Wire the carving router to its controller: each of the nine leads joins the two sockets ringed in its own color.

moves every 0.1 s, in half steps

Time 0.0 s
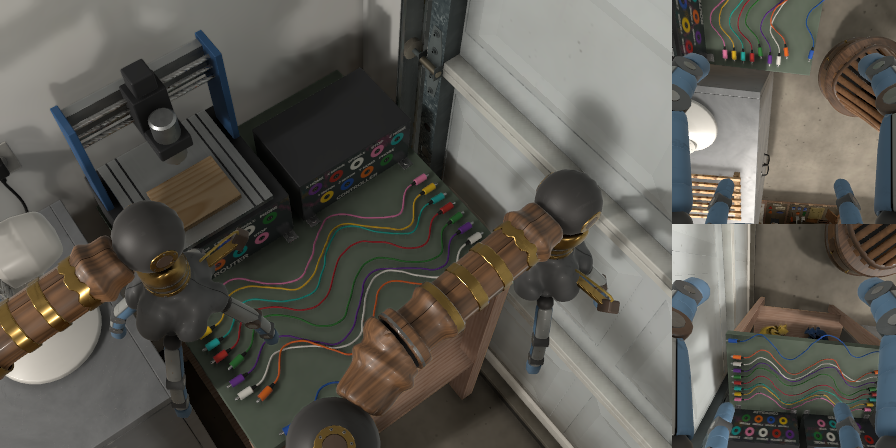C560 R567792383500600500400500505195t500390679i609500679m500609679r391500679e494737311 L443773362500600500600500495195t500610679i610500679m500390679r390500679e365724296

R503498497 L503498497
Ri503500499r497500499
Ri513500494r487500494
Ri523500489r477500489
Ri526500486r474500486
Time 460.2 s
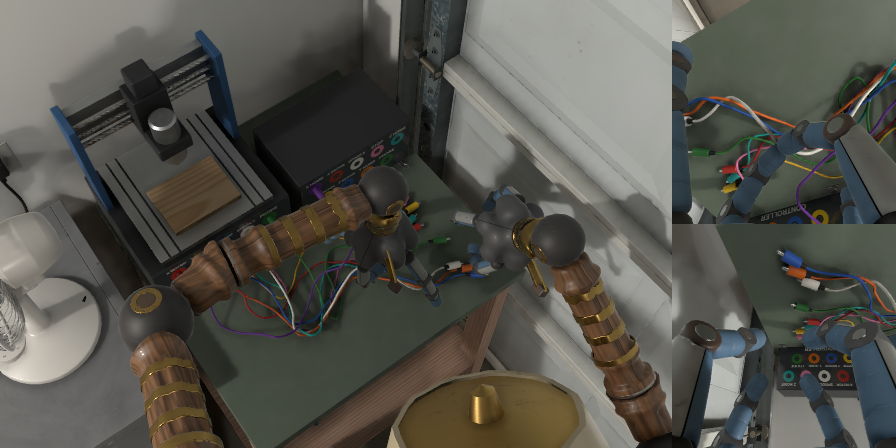C560 R560836439474580554410460516062t500459679i541500679m500541679r459500679e626838329 L512854427500600500444500417000t500504663i623500674m500488660r378500674e427777366

Li495500502r505500502
Lr505500502
Li497500501
L499498498i497500501r503500501
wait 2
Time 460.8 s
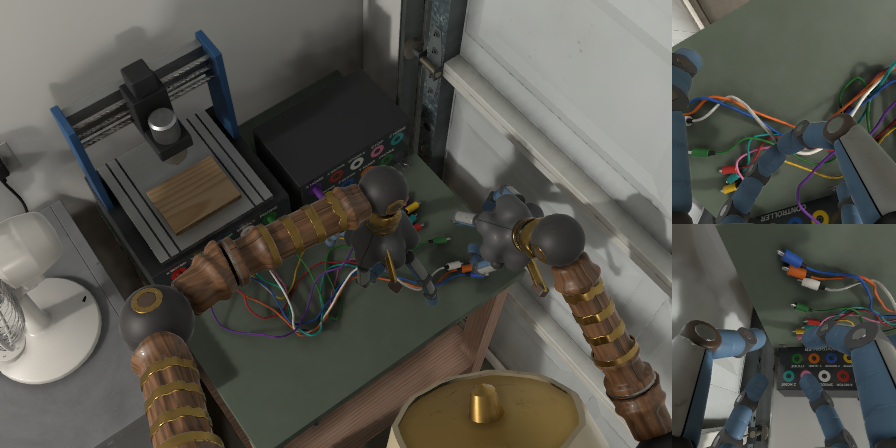C560 R560836439474580554410460516062t500459679i541500679m500541679r459500679e626838329 L512854428500600500444500417000t500504663i616500677m500488660r385500677e427777367

L499494498i500501500m500508494r499500500
L499490498t500499496i510500495m500504497r489500495
Lt500508499i517500491m500498500r480500489
Lt500512500i522500487m500495502
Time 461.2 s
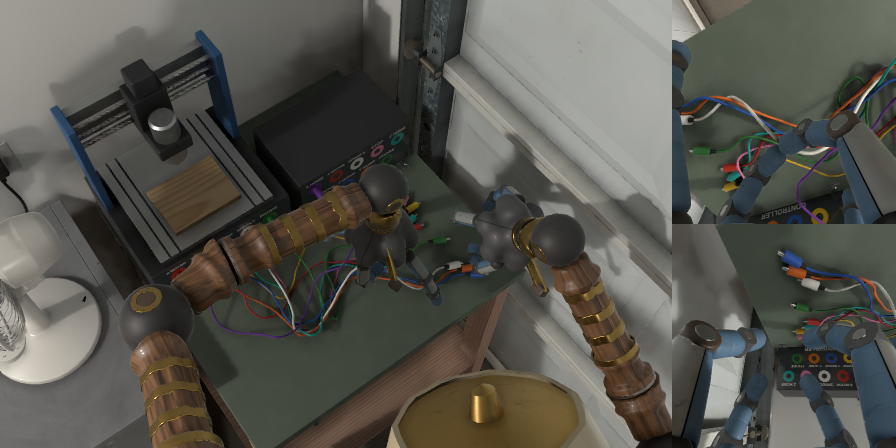C560 R560836439474580554410460516062t500459679i541500679m500541679r459500679e626838329 L512853428500600500444500417001t500509661i629500670m500488660r370500670e427776367

L499498498t500511502i516500489m500494504r482500487
Lt500505501i514500489m500496502r486500489
hold
L499498498
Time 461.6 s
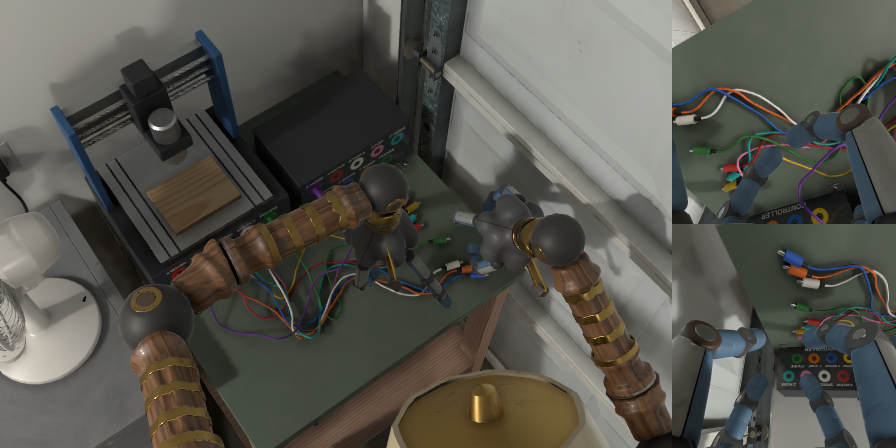C560 R560836439474580554410460516062t500459679i541500679m500541679r459500679e626838329 L512853428500600500444500417014t500517663i645500658m500483662r355500658e427776367

R496496495486506508500 L490490507500482500500
R490492491465512520500 L476480515500458500500
R485490491454514525500 L466476522500444500500
R483490492450516526500 L464476522500440500500e493494499
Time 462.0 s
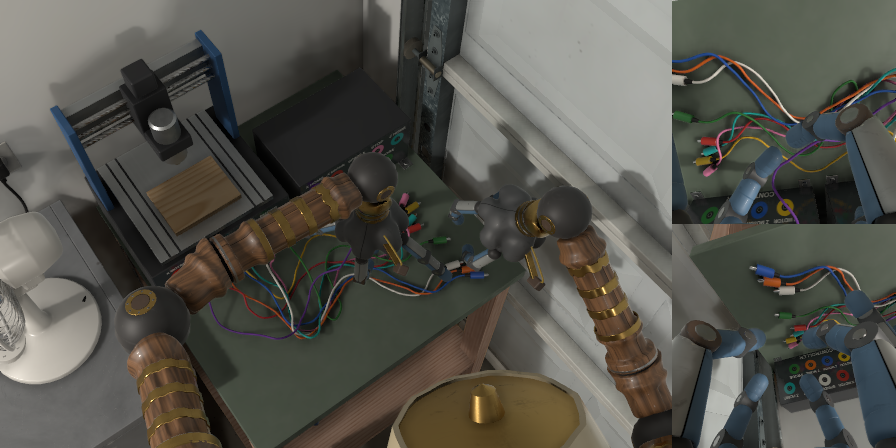C560 R557835437465587535418454535062t500459679i541500679m500541679r459500679e625834337 L507849432500600500474500404014t500517662i646500657m500483662r354500657e426776366

R485490491451516528500 L467476523500442500500e496494500
R487490490453516527500 L467474523501442502500e498494501
R490494493467510519500 L468474521501442502500e497498499
R496496495486504508500 L466474522502442499500e496496500
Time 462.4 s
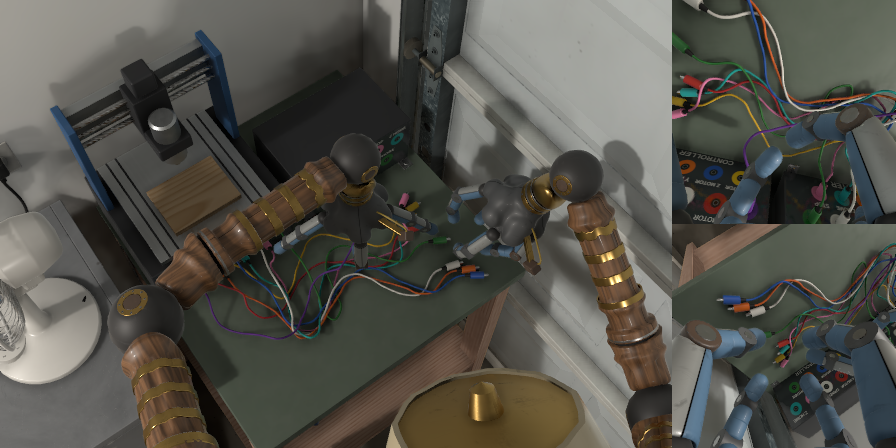C560 R554834436453587513431454556062t500459679i541500679m500541679r459500679e623828345 L500844437500600500518500402014t500517662i646500657m500483662r354500657e424775366

L466482522502442499500e497500499
L466488522500444500500e500498500
L466506522500446500500
L467524523500448500500
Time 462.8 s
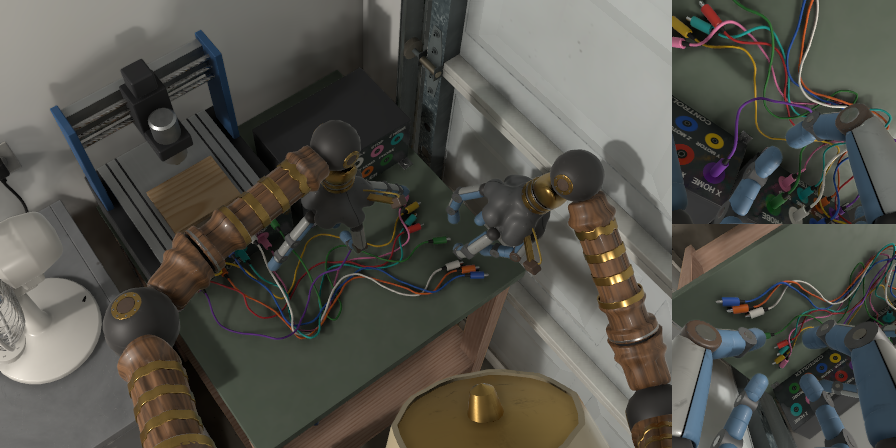C560 R554834435453587513431454556062t500459679i541500679m500541679r459500679e623828345 L492844443500600500558499419014t500517662i646500657m500483662r354500657e422775365

L467546523501452502500
L467560523501454502500
L476546515503468501500
L490518502
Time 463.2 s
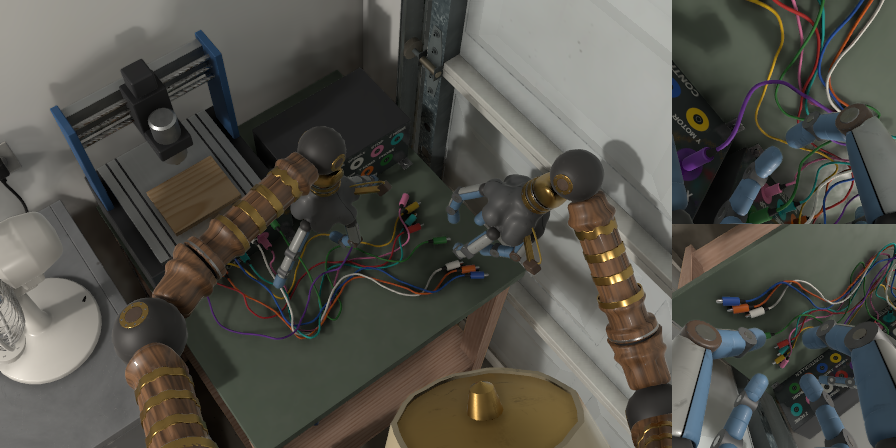C560 R554834436453587513431454556062t500459679i541500679m500541679r459500679e623828345 L487854447500600500579500438014t500517662i646500657m500483662r354500657e424782363

hold
hold
L501500497500500500500
L499500498
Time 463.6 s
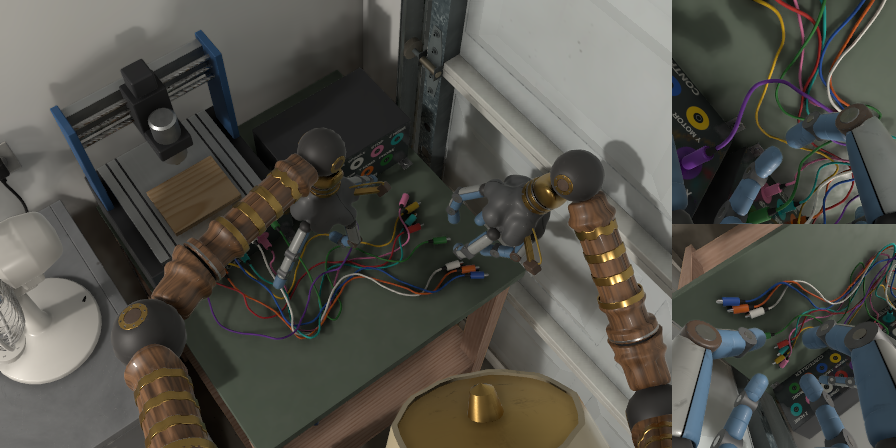C560 R554834435453587513431454556062t500459679i541500679m500541679r459500679e623828345 L487854447500600500579500438014t500517662i646500657m500483662r354500657e424782363

hold
R500500500
hold
hold
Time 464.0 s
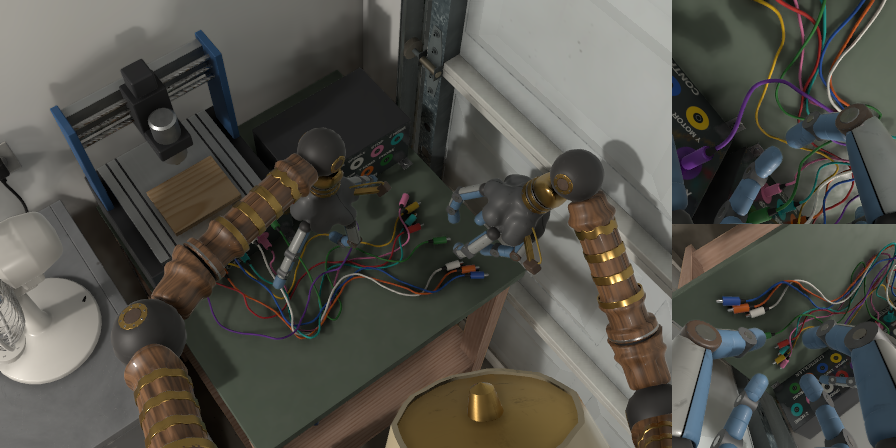C560 R555834436453587513431454556062t500459679i541500679m500541679r459500679e623828345 L487854447500600500579500438014t500517662i646500657m500483662r354500657e424782363

L501524497500496500500t500502500m500499500e510506502
L500550496500490500500t500503500m500497500e513518499
L499558494500488500500
L498554495502488499500
